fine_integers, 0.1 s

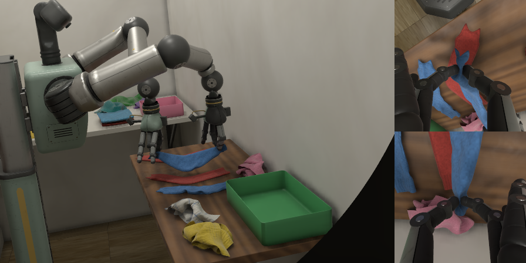R 572 -112 102, 0 0 -100, -8 100 0, 0, tips 0 -10 144, 23 84 143, 0 8 145, -23 78 145. L 355 -67 103, -1 -1 -100, 62 79 -1, 1, tips 0 11 144, 23 -88 140, 0 -8 145, -23 -78 145. Base. Camera -3 -1859 686, 27 92 -27, 95 -30 -9
57201,-11190,10188,-1258,31370,-61,24,0,-1041,14379,2303,8418,14300,0,753,14480,-2303,7751,14506,35523,-6688,10336,-10239,-29686,189,121,0,1114,14380,2303,-8841,14045,0,-777,14498,-2303,-7751,14506,0,0,0

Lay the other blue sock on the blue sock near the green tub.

57124,-12964,10194,-1122,31426,-134,0,0,-345,14073,2303,8864,13993,0,-329,13985,-2303,7757,14501,35355,-8175,10266,-10121,-29762,444,0,0,360,14076,2303,-8919,14017,0,265,14059,-2303,-7771,14499,7,9,1
